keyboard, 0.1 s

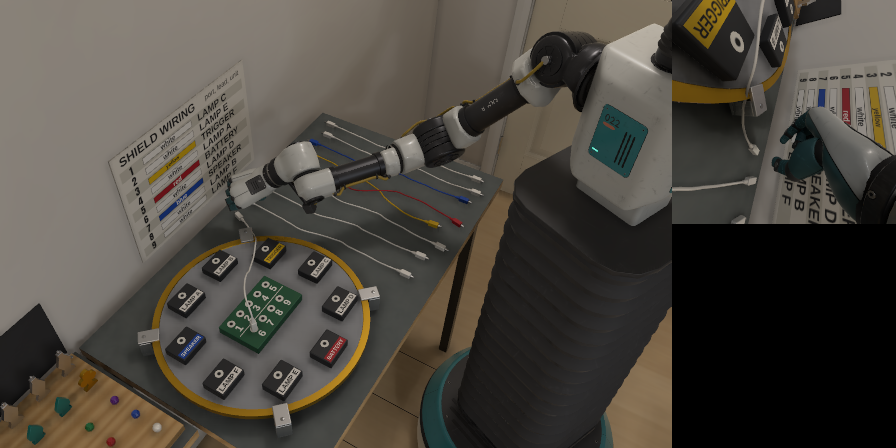R -230 1069 1091, -38 77 52, -81 0 -59, 13, tips 15 27 124, 15 67 125, 6 44 74, -10 40 66, -21 40 59. Base. Camera 1142, 0 72 69, 100 0 0

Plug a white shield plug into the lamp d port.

> a1 f4 w1
